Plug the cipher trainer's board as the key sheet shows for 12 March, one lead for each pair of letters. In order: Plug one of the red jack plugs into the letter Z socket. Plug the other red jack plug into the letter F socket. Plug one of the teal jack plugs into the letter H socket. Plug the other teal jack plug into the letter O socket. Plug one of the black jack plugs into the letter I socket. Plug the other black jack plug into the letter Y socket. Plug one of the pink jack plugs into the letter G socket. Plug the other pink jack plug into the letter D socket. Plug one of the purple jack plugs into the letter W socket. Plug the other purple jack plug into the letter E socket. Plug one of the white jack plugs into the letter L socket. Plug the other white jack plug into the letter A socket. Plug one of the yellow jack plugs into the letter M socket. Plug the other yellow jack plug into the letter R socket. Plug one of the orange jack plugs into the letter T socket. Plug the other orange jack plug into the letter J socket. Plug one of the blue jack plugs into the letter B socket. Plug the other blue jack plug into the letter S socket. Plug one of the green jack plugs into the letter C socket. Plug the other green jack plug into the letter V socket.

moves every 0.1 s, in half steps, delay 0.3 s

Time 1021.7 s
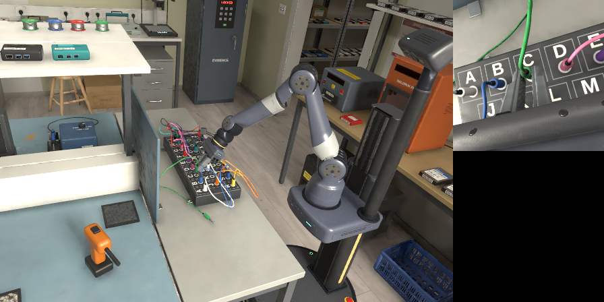C531 R496712559447581476459500591012e583602558

R500532500
R500526500
R500518500
hold
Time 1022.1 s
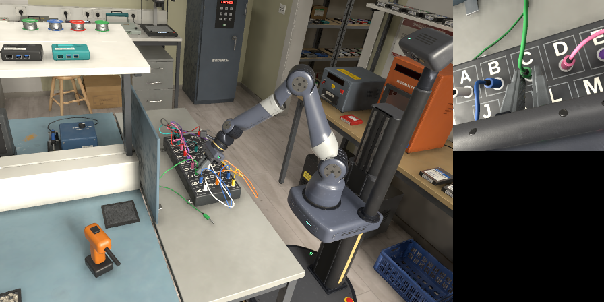C531 R496716559446581476459500591012e581603559

hold
R501508498
R501502498
R500496500
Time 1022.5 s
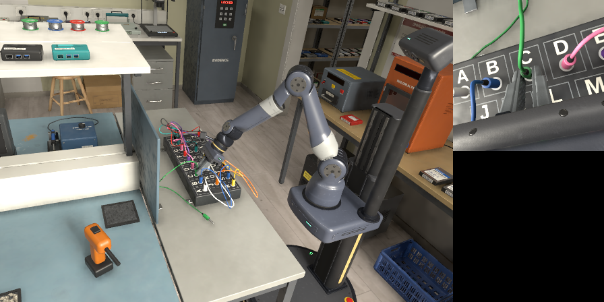C531 R496717559446581476459500591012e580604559

R500494500
hold
hold
R502492501499500502515
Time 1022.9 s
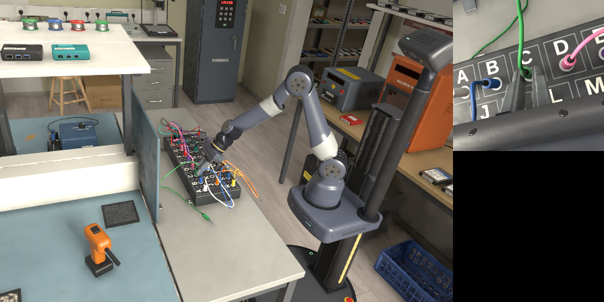C531 R496717559447582477459500591012e580604559

hold
hold
R503500499
hold
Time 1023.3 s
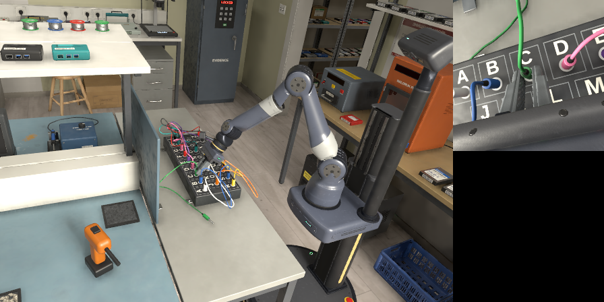C531 R496716559447582476459500591017e580604559

hold
R508494503
R518480509
R529462514500500500503
R539444517
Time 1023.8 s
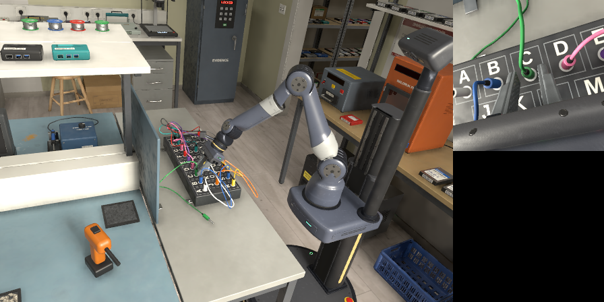C531 R496716559447581476459500591027e581603559

R546428521
R549416523
R536406513500500504500
R513400498499502509500
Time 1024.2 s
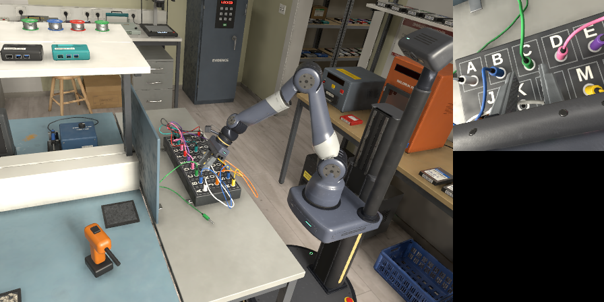C531 R502708562447581476459500591030e589599559

R490402478492504509500
R474410458483508501500
R469428448475510491500
R472452447473510483500
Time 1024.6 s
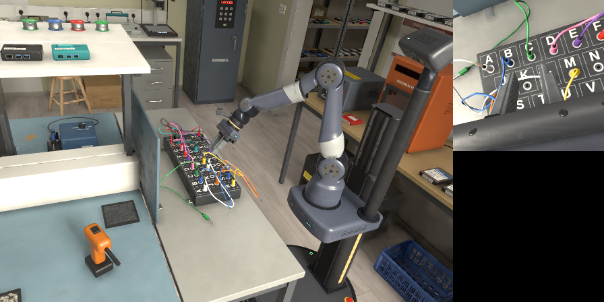C531 R509691565445580476460499592030e606592555

R476470447473510479500
R480482450475510475500
R483488452476512474500
R486490454480512471500
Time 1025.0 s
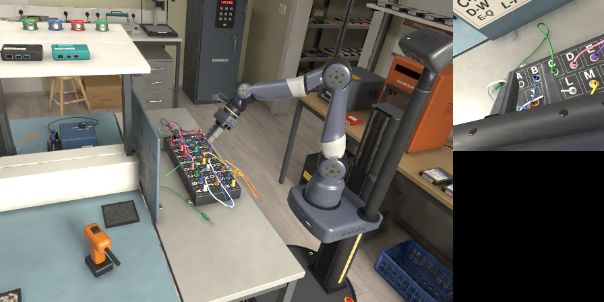C531 R503673554446578468467516593030e609591552

R491494457483512471500
R493496458484514469500
R495498459487516468500
R498498461490514468500
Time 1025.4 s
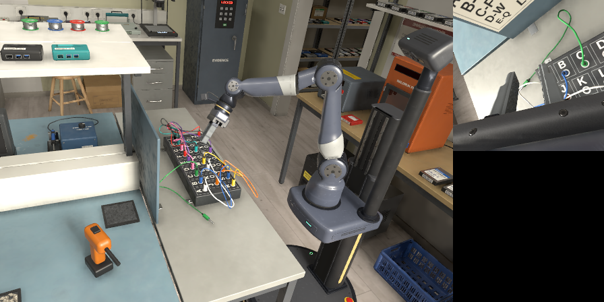C531 R499670544458581459481537591030e601593552

R500498462491514469500
R502498463494516468500
R503498464497518467500
R507500466497518467500
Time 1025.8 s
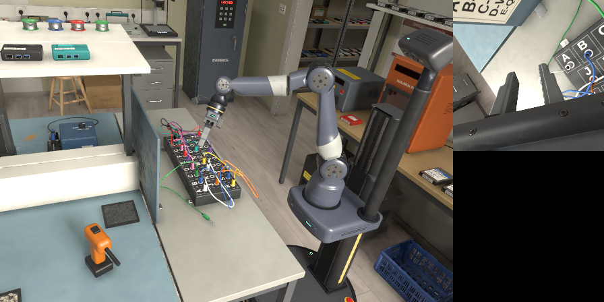C531 R497669536471584454498547588030e594596551

R507502469498518468500
R508506472501518468500
R508510472504516467500
R509516475506516468500
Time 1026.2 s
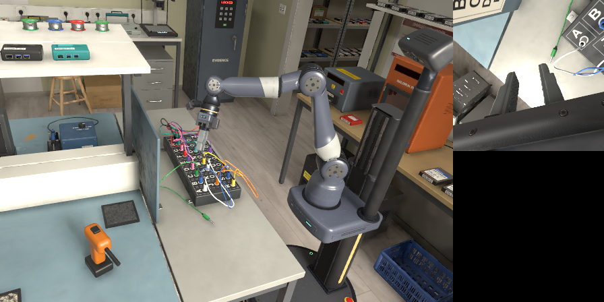C531 R498669527489588453524548584030e587599549

R509520478507518469500
R510526480510518469500
R510534480510516469500
R511542483511514467500
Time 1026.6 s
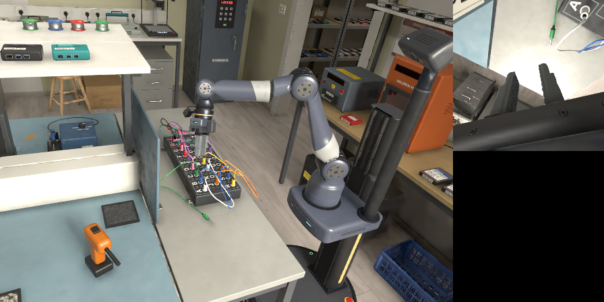C531 R499671522503589455543539581030e580603547

R510550485513514468500
R510558485513514468500
R510570487513512468500
R509586489513510468500
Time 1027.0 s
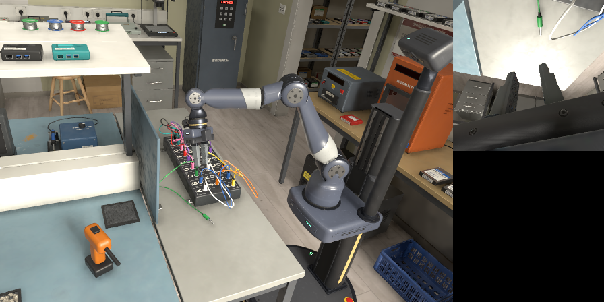C531 R501679517521590461562518576030e571609543

R507596493512508470500
R506598494510506473500
R505594496508504479500
R504586498505502484500
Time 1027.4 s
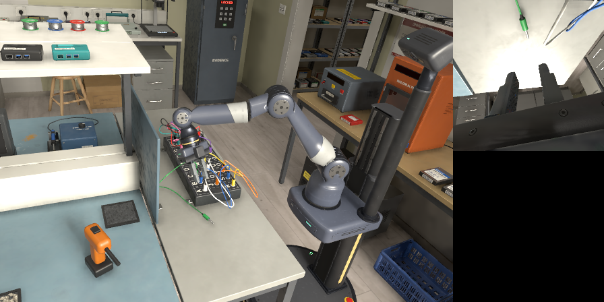C531 R502692514537586466570497571030e560620540

R503568499503502488500
R502550501503500492500
R502530501502500497500
hold
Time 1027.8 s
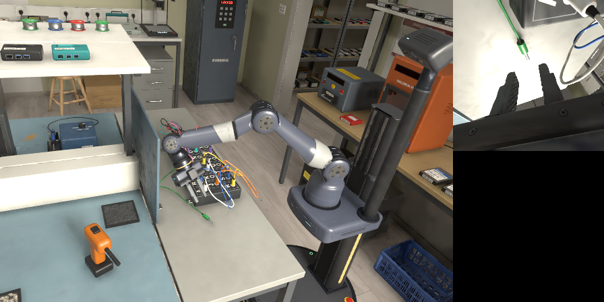C531 R503715513553579470570478567030e550635538

hold
hold
hold
R503500499492488505503
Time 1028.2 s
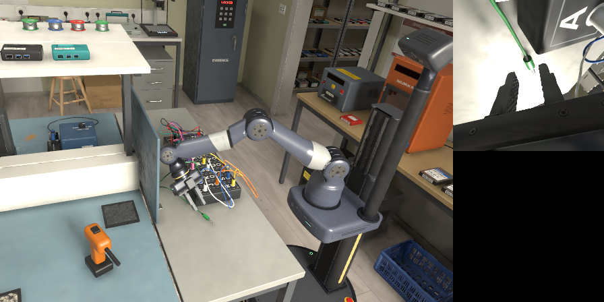C531 R503722512556577471570474567030e547641537

R506502499488476509500
R508504498486472510500
R508504498486472510500
R512508496484470511500
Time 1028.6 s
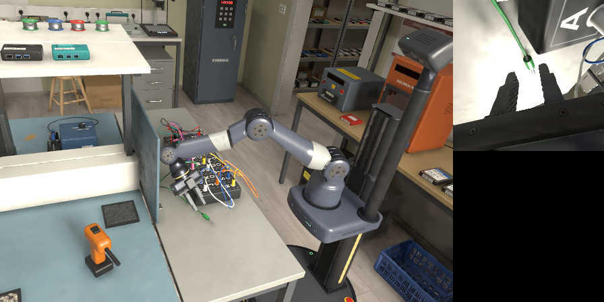C531 R503722512556578471568476570032e547641537

R517512496484470511500
R518516494486474510500
R519520493489478510500
R519522493494486506500
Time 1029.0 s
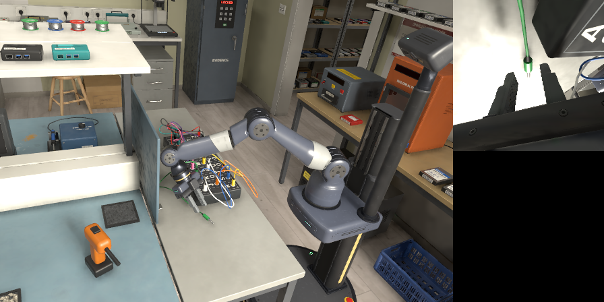C531 R505724512556579475555488583033e548639536

R517520496
R512516500
R509512501
hold
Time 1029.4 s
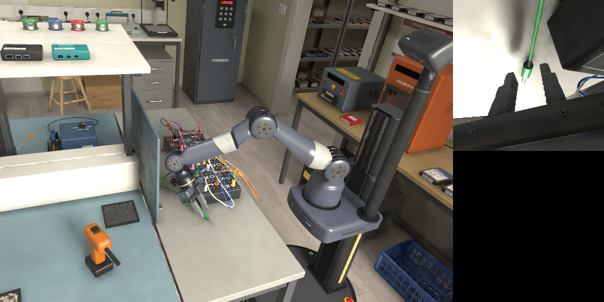C531 R508728510554581477539500592033e549637534

R503502499
R503502499500500500467
hold
hold
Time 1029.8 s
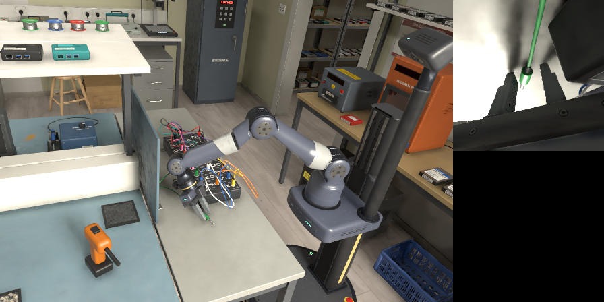C531 R510731510554581478538500593033e549637534

hold
hold
hold
R502500501
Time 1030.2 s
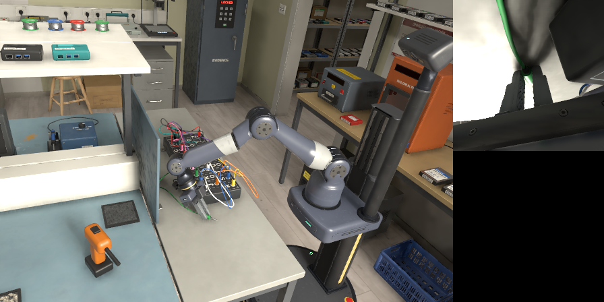C531 R510731510554581478538500593013e549638534

R503486502499502502500
R503466502499502506500
R502440504501500510500
R503422507503500514500
R507408511503500521500
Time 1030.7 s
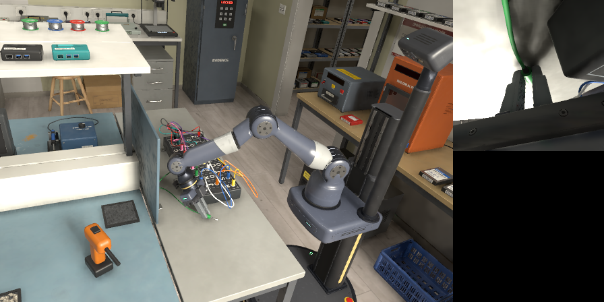C531 R511729510553581477539501592013e550637534

R510402518507500526500
R510408525510500530500
R510416530513498532500
R512426533515498533500
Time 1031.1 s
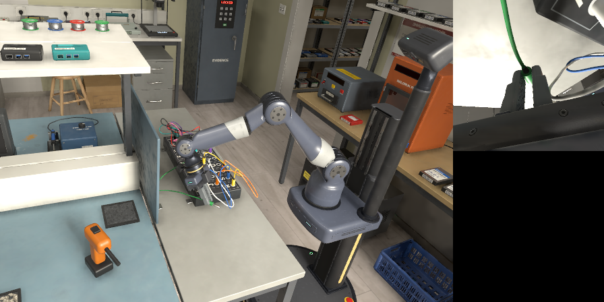C531 R511712512542588479538504592013e559623535

R514436535515498533500
R515450537515498533500
R513456539517498534500
R514462542517498534500
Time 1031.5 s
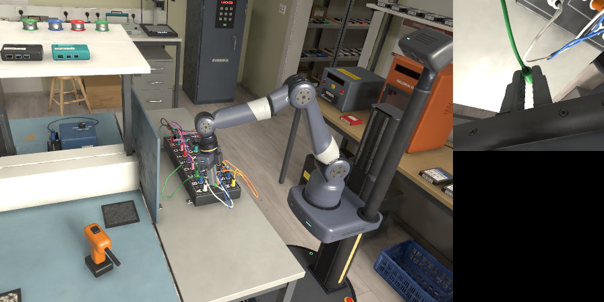C531 R514695518520597489537503593013e577606537

R514468542518496532500
R513474543516494531500
R513476543516492531500
R514480549518492532500
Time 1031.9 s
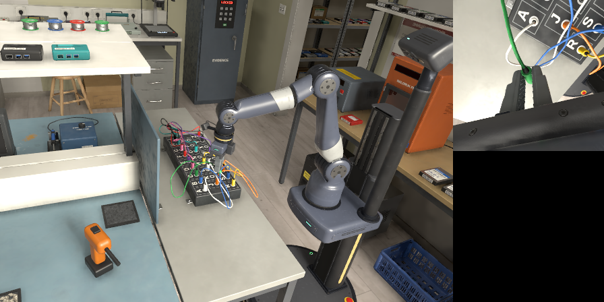C531 R517686526495600502535500594013e595596540

R513484551518492532500
R512488550517490529500
R511492551517488529500
R508494555516488531500
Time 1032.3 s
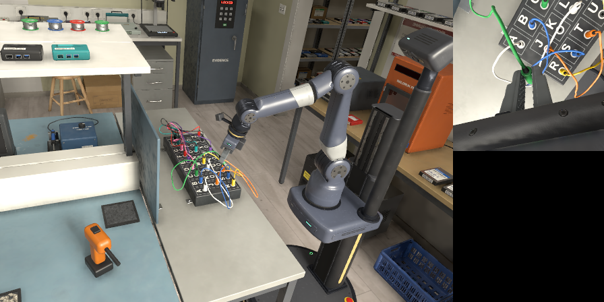C531 R520681536471595514529495595013e610591543

R509496557516486531500
R507498561517484529500
R505498564517484529500
R500498568515482528500
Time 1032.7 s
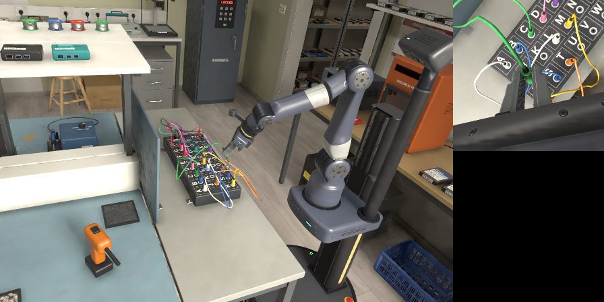C531 R522680546452585521523490597013e623589546

R500500568512482526500
R500500549507486519500
R498498529504492509500
R496498518502494504500
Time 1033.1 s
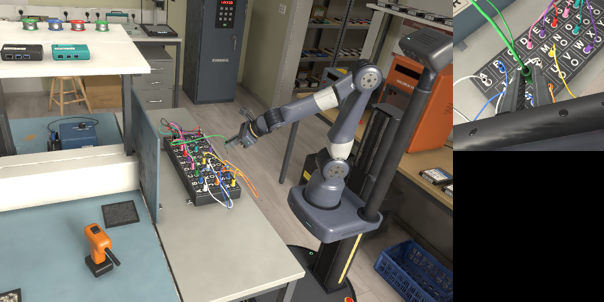C531 R523680562430568522512481597013e631589547

R495500516502494504500
R496500518501496506500
R496496521501496506500
R496498518501496506500
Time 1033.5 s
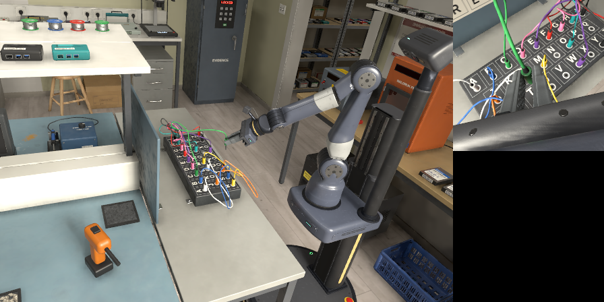C531 R523680568424562519507479597013e631589546

R498502515501494503500
R499502516501494503500
R497500524500492504500
R486506545497482505500
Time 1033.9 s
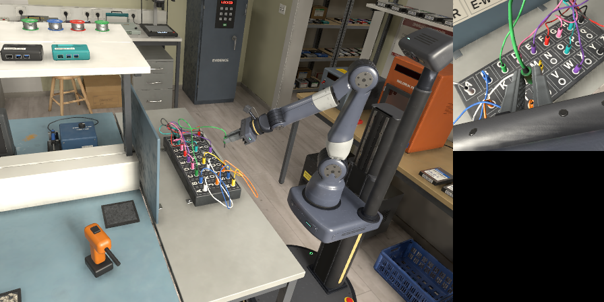C531 R522680572421559517505478597013e630589547

R477514563496470507500
R477526568492466505500
R476534561490466501500
R478546550486466496500
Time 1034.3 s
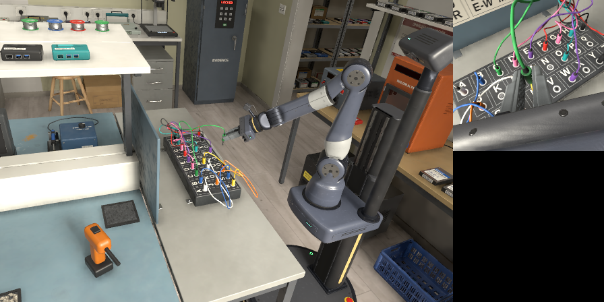C531 R520681579417556508495479598013e625589548

R482558541485468493500
R488566530486476492500
R493568519487484490500
R495556508489492491500
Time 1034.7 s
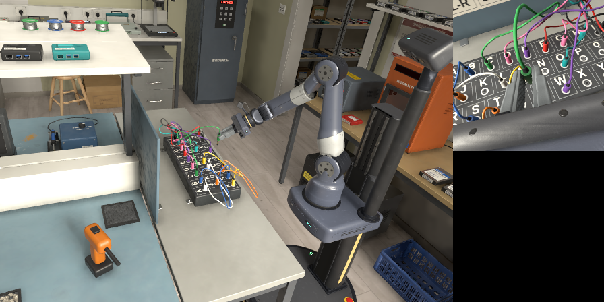C531 R516688591418555485473486595013e608593564

R498540503493498493500
R500518500
hold
hold
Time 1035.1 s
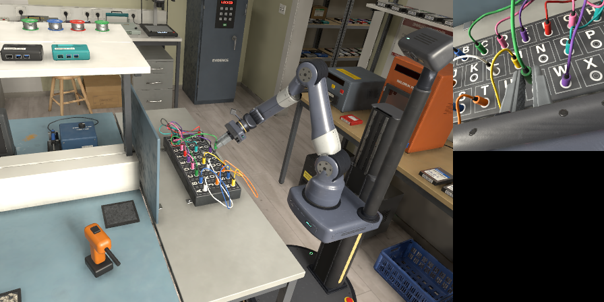C531 R514703596425558468460499591013e595601578

hold
hold
hold
R500504500499500502500
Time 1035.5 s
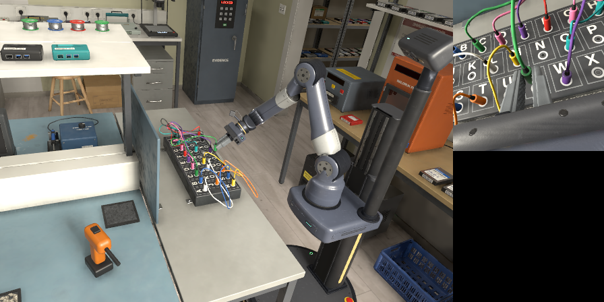C531 R514705596426559467460500592013e594602579

R500510500496500502500
R500512500496500502500
R500510500
R501510498
R501514498
R501516498
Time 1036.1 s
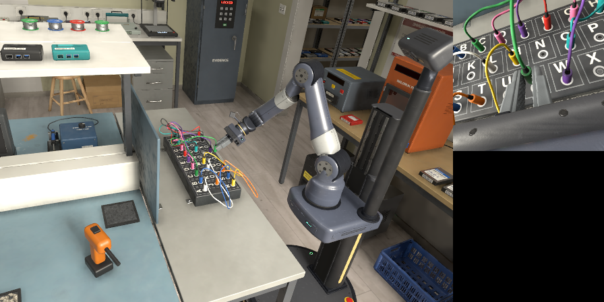C531 R513707596425557466460501592013e593604581

R500514500
R500508500
hold
hold
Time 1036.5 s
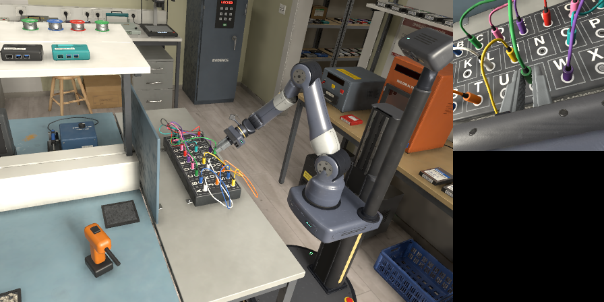C531 R514710595425557466460501592013e591605583

R500510500
R500518500
R500524500
R500524500
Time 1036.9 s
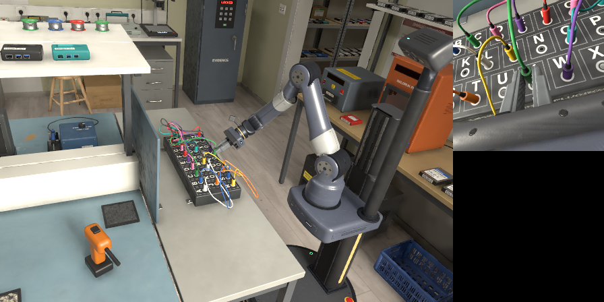C531 R513711596425557466460501592013e590606583

R500526500
R500532500
R500528500
R500520500
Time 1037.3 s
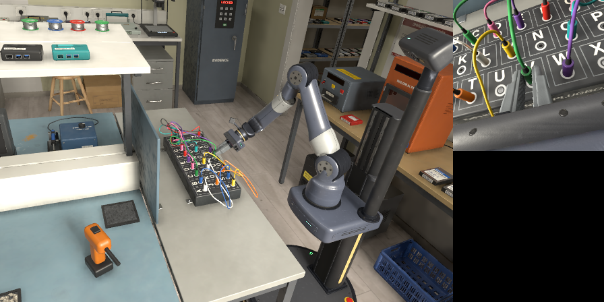C531 R514714596424556466459501591013e589608585

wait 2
R500510500
R500502500
R500498500
R501494498
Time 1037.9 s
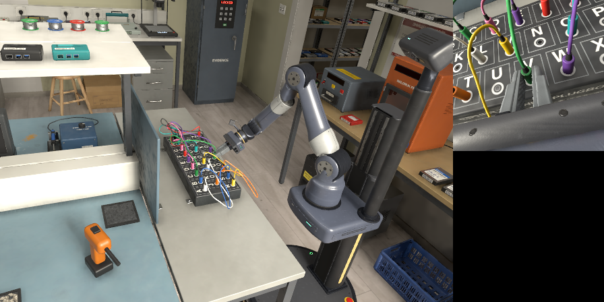C531 R514716596424555466459501591013e587609587

hold
hold
R502494501499500502514
hold
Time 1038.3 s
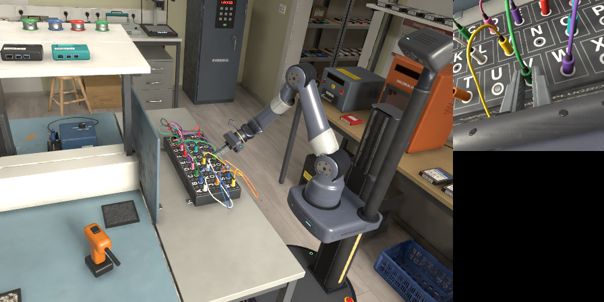C531 R513716595425557467460501592013e588609586

hold
hold
R506494501
R517480506
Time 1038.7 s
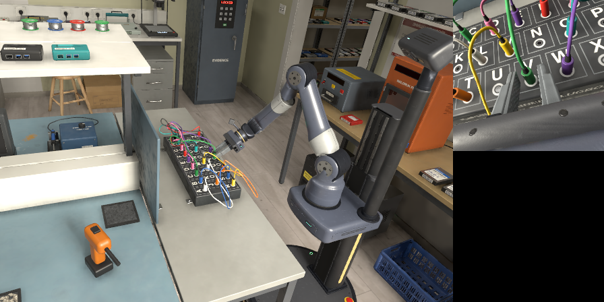C531 R513715596425557466460501592027e588608586

R530462512
R541444518501500498503
R547428520
R548414521
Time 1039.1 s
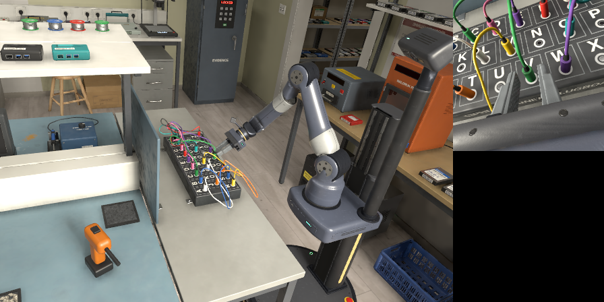C531 R516712597425557466460501592027e590607585

R539418520504492498500
R528434520511482490500
R516456519516476482500
R512466519518476478500
